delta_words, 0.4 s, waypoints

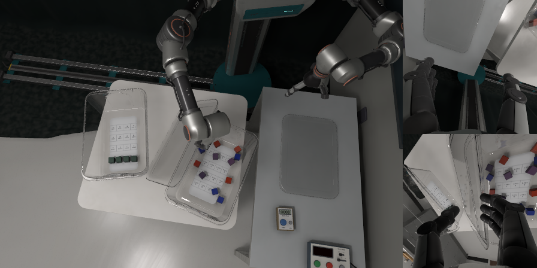R -23 1010 354, -30 94 17, 81 34 -47, 39, tips 0 -30 145, 23 28 146, 0 28 146, -23 28 146. L 433 998 546, 0 100 0, -99 0 -12, 126, tips 0 76 145, 23 -74 147, 0 -74 147, -23 -74 147. Base. Camera 2010, 0 94 34, 100 0 0

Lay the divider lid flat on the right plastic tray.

R left 1 down 1 tipaway 0 open 1t500500500i500500500m500500500r500500500 L left 1 tipaway 0 B497490554
